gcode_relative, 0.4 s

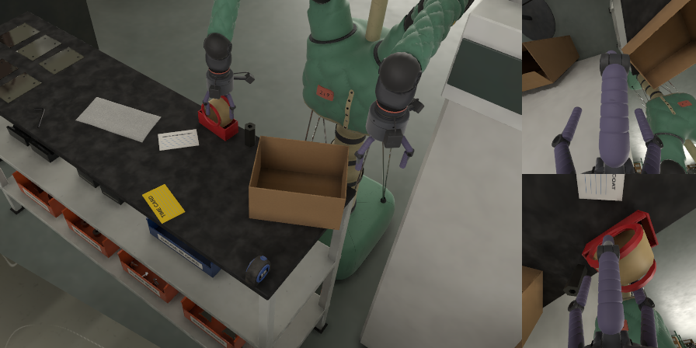R 505 -235 92, 0 0 -100, -11 -99 0, 76. L 630 345 352, 0 0 -100, 20 -98 0, 102. Camera 1441 617 1223, -53 -39 -75, -60 80 1

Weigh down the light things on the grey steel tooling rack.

T1 G91 G1 X0.0 Y0.0 Z14.3 A0.0 B0.0 C0.0 S36.4
